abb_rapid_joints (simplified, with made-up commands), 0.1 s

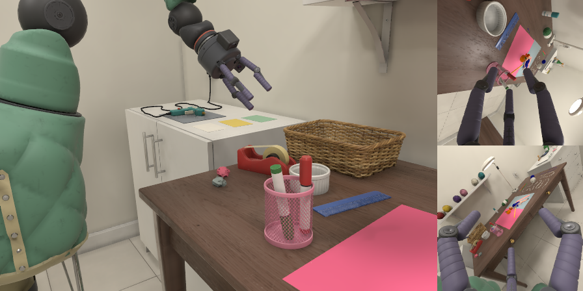R joints 25 4 32 128 95 66 11, 427 -89 317, 56 83 -9, 82 -56 -10, 102. L joints 92 -8 19 137 97 46 150, 192 522 220, 69 26 -67, 22 81 54, 52. Torso joints 228. Camera 773 74 321, -82 50 -27, 53 85 -4
T_ROB_R: MoveAbsJ [24.8,4.5,31.9,128.0,95.5,66.1,10.8], v10, fine, tool0;
T_ROB_R: g_MoveTo 101.9;
T_ROB_L: MoveAbsJ [91.8,-8.3,18.5,137.2,97.3,45.6,150.0], v10, fine, tool0;
T_ROB_L: g_MoveTo 51.7;
Set_torso [228.0];

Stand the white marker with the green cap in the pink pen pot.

Stop;
